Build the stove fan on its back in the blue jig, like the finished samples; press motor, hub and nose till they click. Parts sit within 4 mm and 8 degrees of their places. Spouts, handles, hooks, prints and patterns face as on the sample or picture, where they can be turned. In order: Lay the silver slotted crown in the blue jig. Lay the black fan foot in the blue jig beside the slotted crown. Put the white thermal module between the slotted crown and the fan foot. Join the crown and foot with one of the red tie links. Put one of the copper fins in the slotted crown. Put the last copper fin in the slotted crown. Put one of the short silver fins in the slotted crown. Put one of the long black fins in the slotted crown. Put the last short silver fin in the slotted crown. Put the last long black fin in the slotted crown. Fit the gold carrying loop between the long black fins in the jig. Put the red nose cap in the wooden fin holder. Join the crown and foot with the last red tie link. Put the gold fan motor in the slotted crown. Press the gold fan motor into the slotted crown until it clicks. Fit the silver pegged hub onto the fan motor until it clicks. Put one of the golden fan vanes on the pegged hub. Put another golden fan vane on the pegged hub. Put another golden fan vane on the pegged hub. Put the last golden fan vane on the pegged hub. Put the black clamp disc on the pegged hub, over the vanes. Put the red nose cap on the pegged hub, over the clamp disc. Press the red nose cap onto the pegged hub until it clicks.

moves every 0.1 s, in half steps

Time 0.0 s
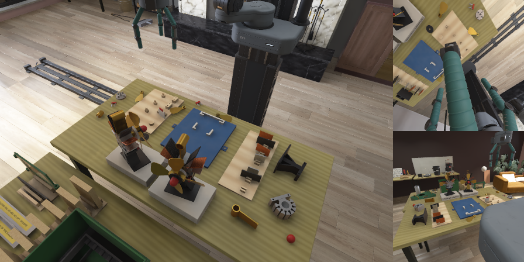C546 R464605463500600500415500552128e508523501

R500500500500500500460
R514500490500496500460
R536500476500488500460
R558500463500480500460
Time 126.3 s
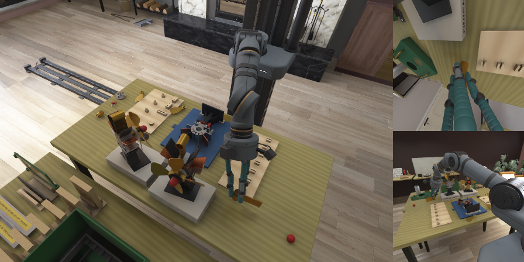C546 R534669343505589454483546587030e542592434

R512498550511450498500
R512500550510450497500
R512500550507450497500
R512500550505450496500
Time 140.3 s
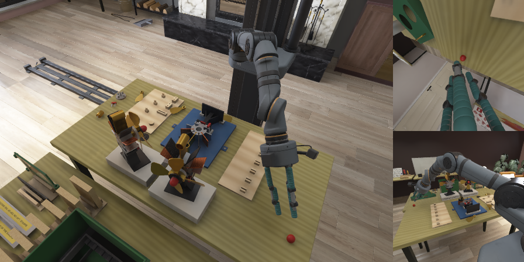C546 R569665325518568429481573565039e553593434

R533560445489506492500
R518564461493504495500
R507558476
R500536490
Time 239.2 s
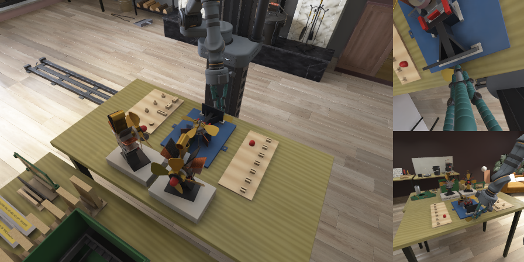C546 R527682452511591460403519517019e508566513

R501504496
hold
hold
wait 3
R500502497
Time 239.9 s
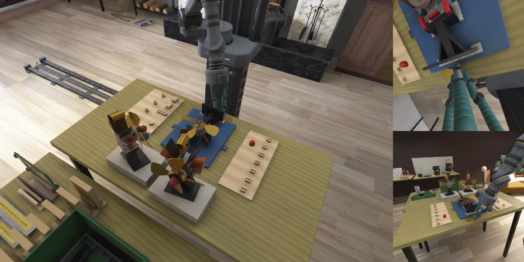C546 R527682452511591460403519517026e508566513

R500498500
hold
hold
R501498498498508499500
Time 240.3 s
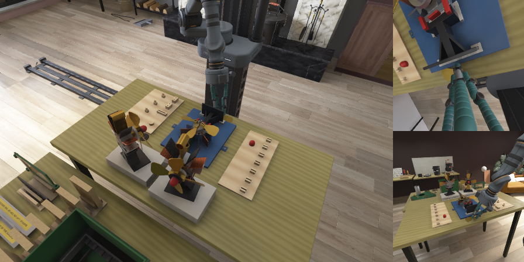C546 R527682452511591459404519518026e508566514

R505498496500516500500
R508498496500518500500
R508500496500516500500
R501500498500512500500
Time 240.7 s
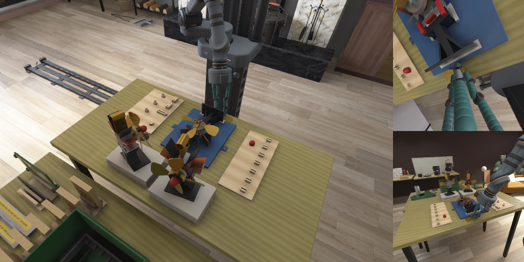C546 R528682451505591459406519530027e511567515

R501500498
hold
hold
R501502498498498499480
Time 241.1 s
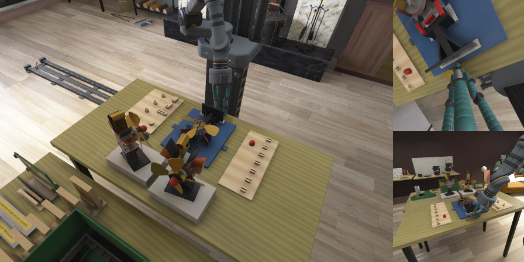C546 R528682451505591458407519531027e511568515

hold
R501502498500500500500
hold
hold
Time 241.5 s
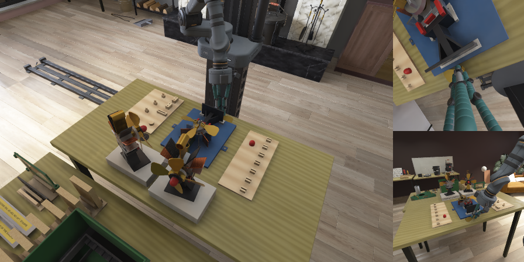C546 R528682451505591458407520530015e511568516

hold
hold
hold
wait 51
R500474500e495472497
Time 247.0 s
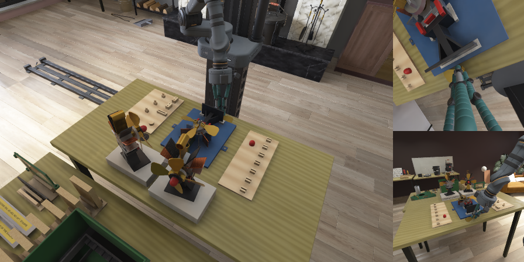C546 R528681452505591458407519531015e511568516

R500444500e488446499
R500424497e484432501
R498420496502498501500
R493436493507490505500
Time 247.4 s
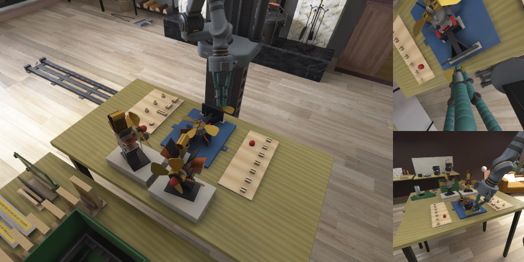C546 R527665451506591458406520529015e507555517

R489456488510484507500
R490464483511480508500
R487466481511474508500
R481472475514466508500
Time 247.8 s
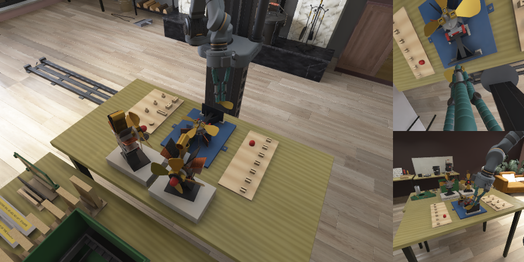C546 R525657447507595468402512513015e506550515

R477480470517460507500
R475486466518454505500
R472490463519450504500
R470494462520448502500
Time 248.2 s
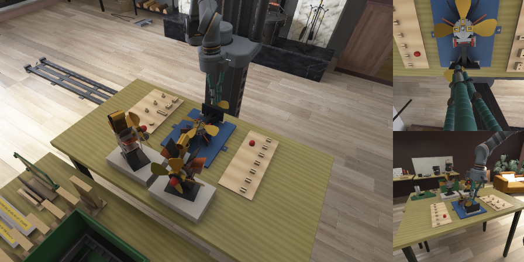C546 R519654439513598486402510480015e504554504

R470498462519448501500
R470500462518448498500
R472498463518448495500
R470500462517448493500
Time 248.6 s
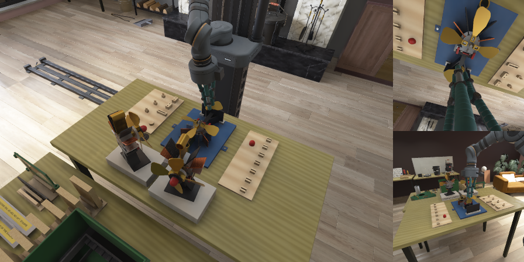C546 R512654431518598507418518446015e502564485

R470504462516448491500
R472508463515450489500
R475512466514454488500
R481524475510466490500
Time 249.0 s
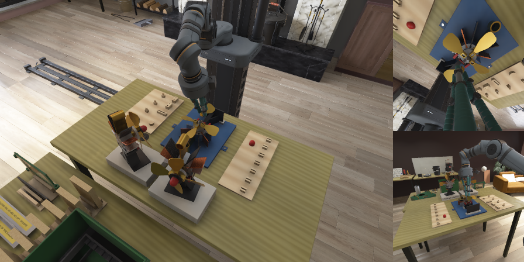C546 R506656423521595524443532424015e501580466

R489530485506478495500
hold
R498504499
hold
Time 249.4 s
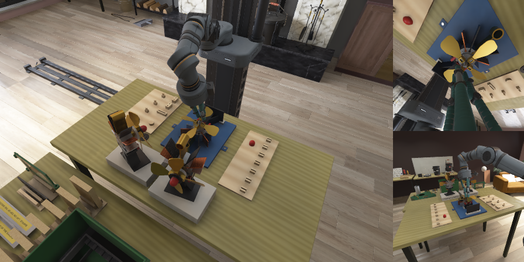C546 R505659422521594527449534421015e501588460

R500500500
hold
hold
hold
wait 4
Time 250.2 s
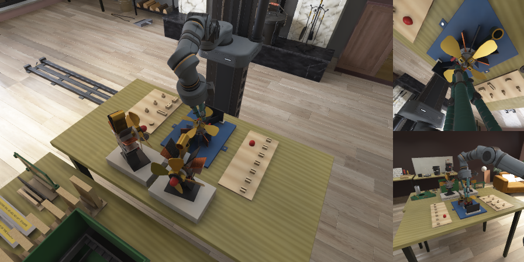C546 R505659422521594527449534421015e501588460

R501506498500498500500
R502510497499498502500
R502512497
R500508500
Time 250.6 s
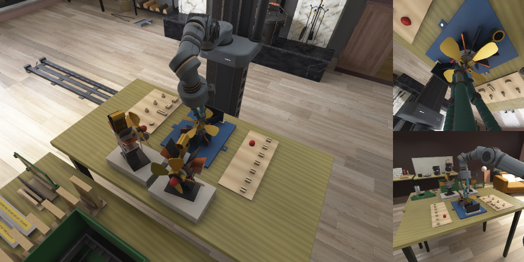C546 R506661422520594527449534421015e502588460

hold
R500502500
hold
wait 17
R500504500
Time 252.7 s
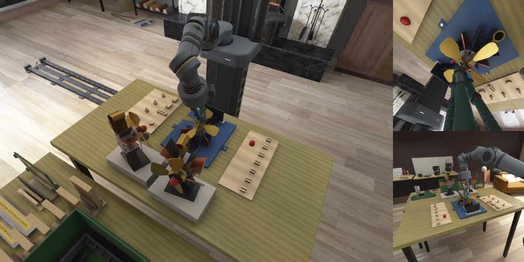C546 R506661422520594527449533420015e501588460

R500508500
R500508500
hold
hold
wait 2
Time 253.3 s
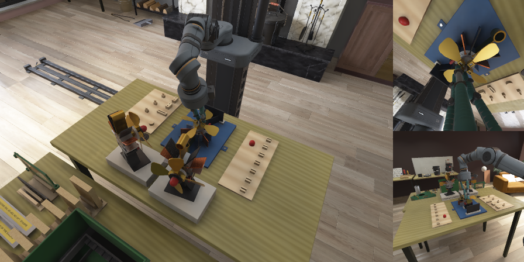C546 R506663422520594527449534421015e501589460

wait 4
R500500500500500500510
R500500500500500500508
hold
hold
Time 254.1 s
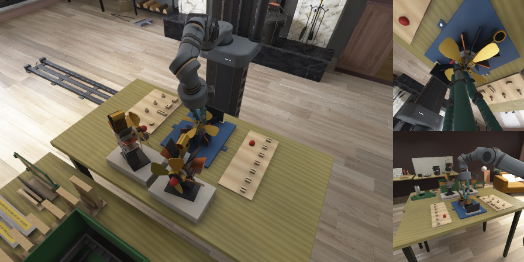C546 R506663422520594527449534421023e501589460

hold
hold
R498470499
R491442499499504502500
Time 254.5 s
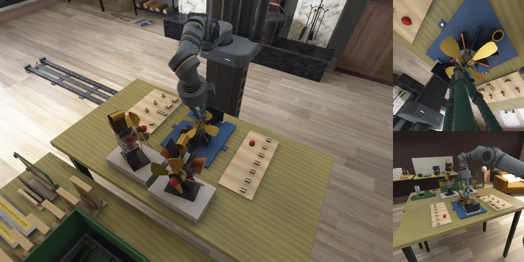C546 R505658422520594527449533421023e501588460

R456440496495520511500
R419452494493538517500
R394470494489548519500
R387490494486552520512
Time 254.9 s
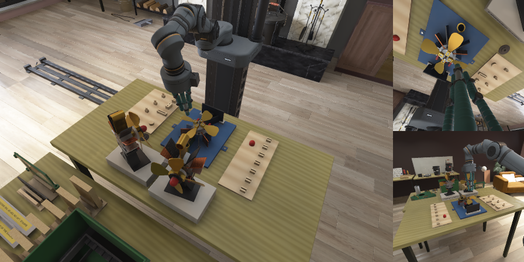C546 R487649421514598515425520437023e495582465

R388498492486554517500
R388500490484554516500
R386504488482554515500
R388508490482554512500
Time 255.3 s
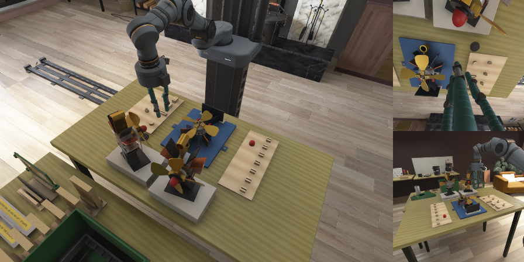C546 R462650419506600499404506472035e484579472

R396520491483550510500e449502530
R409536490483542507500e453506528
R437558492487530505500e466508520
R465574495492518501500e478512511
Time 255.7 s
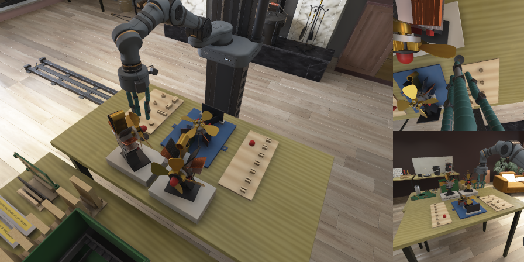C546 R445660418500599489400500501035e474581477

R488584496e486516502
R497586498e491522496
R501574498499500502500e495522494
R503558500
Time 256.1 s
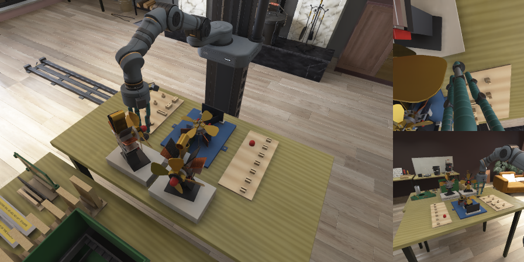C546 R444677417499599488400500503035e472586476

R502534501
hold
hold
hold
hold
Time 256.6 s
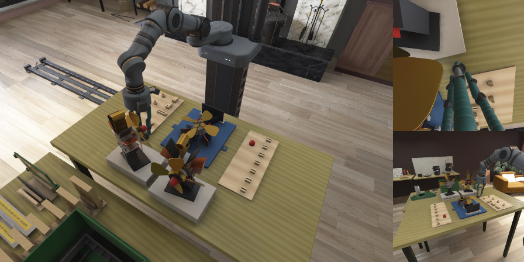C546 R444679418499599487400499503035e471587476

R500510497507498500500
R501518496513498499500
R502524494513500499500
R498524499
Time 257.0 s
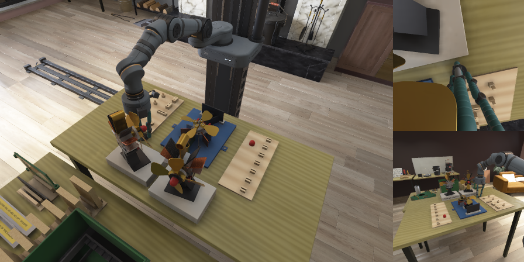C546 R444683417500600495400500502035e472594471

R499514502503500500500
hold
hold
R501508498500500500490
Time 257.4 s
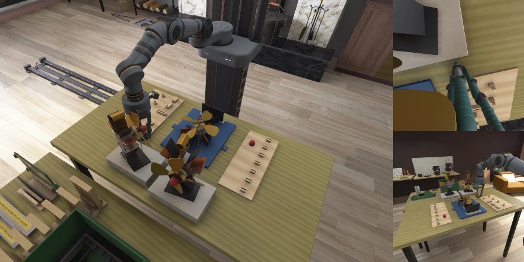C546 R444684417500600496400500502035e472596470

R501508498500500500490
R501508498500500500490
R498506499498500499490
R498506499498500499490
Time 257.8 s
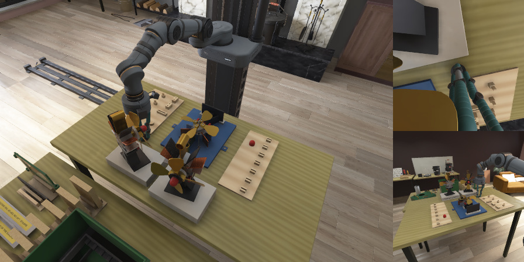C546 R444684417500600496400500502023e472596470

R500506500500500500490
R500506500500500500490
R500506500500500500490
R500504500
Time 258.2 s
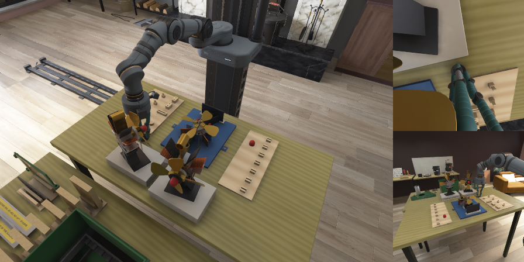C546 R444684417500600496400500502022e472596470

R500498500497500500500
R500490500
R502488501497500500500
hold
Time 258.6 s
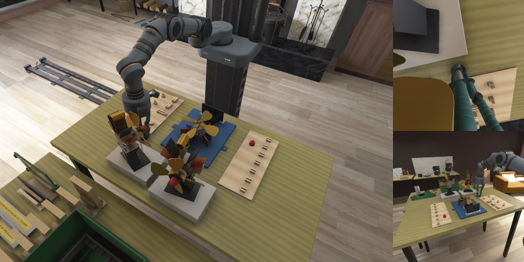C546 R444682417499600494400499502022e472593472

R500500500
hold
R500496500
R507472500
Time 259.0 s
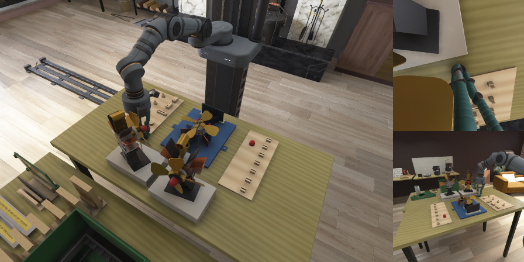C546 R444681417499600494400500502022e472593472

R519446501
R548436502
R574442503
R591450503
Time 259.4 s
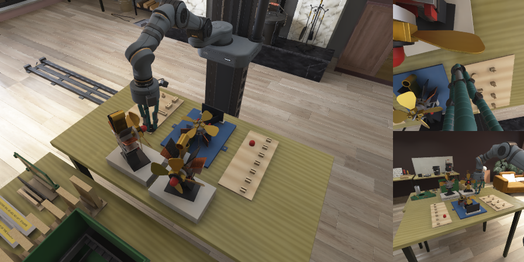C546 R456668417499600493400499502022e478582474

R597454504503502500500
R601456505504502501500
R604458505
R603458503
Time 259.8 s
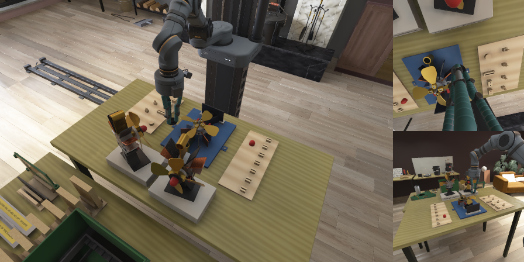C546 R479659418498600495400498503022e491572477

R603460503503502500500
R600468504
R595482503502500501500
R571508503
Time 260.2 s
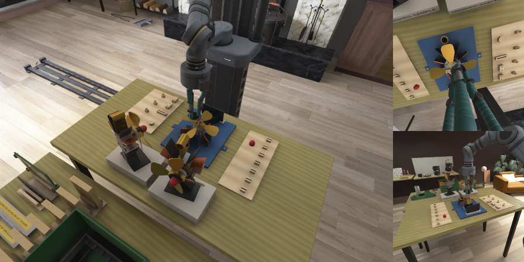C546 R500653419497600496400497503022e504566479

R542528500
R516524499
hold
hold
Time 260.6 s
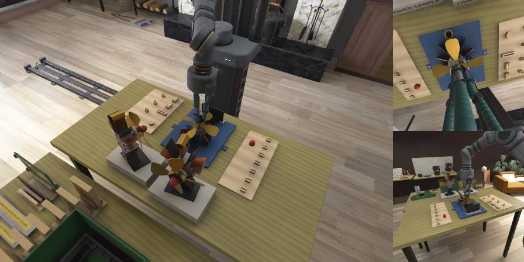C546 R503657419498600496400498504022e507566478

hold
R498506499
R500514497
R501514498
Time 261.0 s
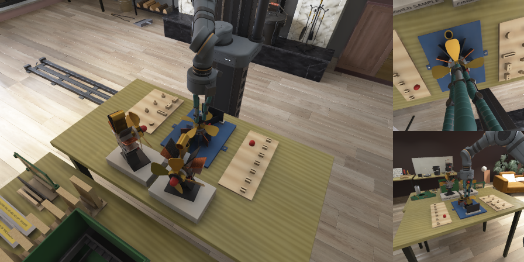C546 R503658418498600496400498503022e507567478

R500510500
hold
hold
hold
R500506500
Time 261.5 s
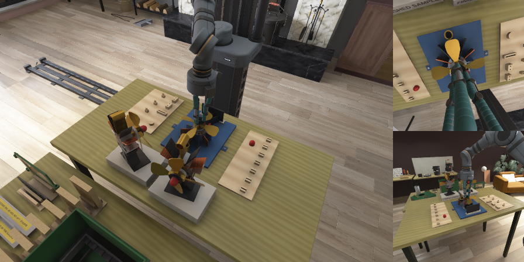C546 R503659418498600496400498503022e506567477

R500512500
R500510500
hold
hold
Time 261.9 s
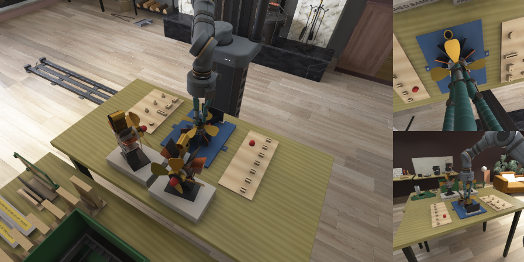C546 R503661418498600496400498504022e506568477

R500500500500500500511
R500500500
hold
hold
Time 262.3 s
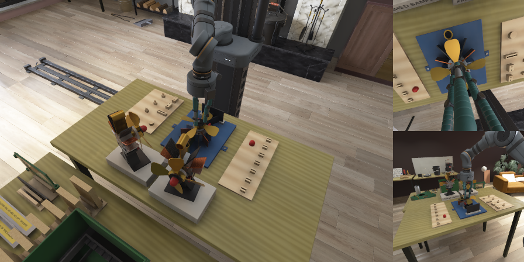C546 R503661418498600496400498504033e506568477

hold
hold
R511478498
R525462496501504498500
R560474488503508500500
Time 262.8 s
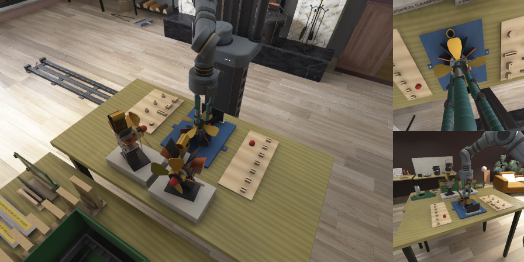C546 R506657418498600496400498505033e508567477

R587496480503512500500
R605512476503514500500
R608518475501514498503
R608520478501514498500e559530471
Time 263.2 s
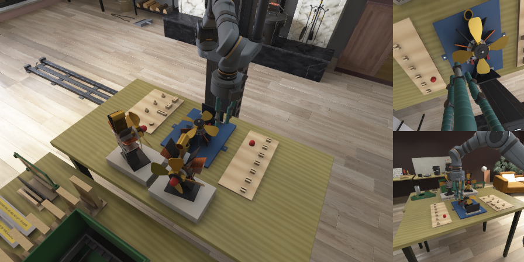C546 R527658413499600498401499514033e521570471

R607520477501514498500
R602526476501514498500
R598532478500512497500
R583542483500510497500
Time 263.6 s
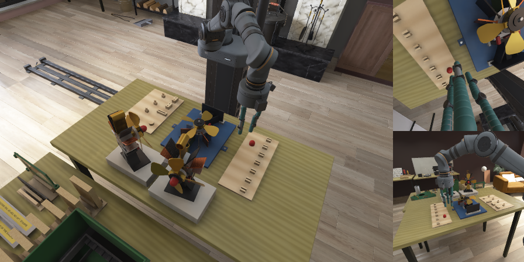C546 R549664408499600500403499525036e535578464

R561550486500508497500
R534552490
R513546495498502499500
R503526500
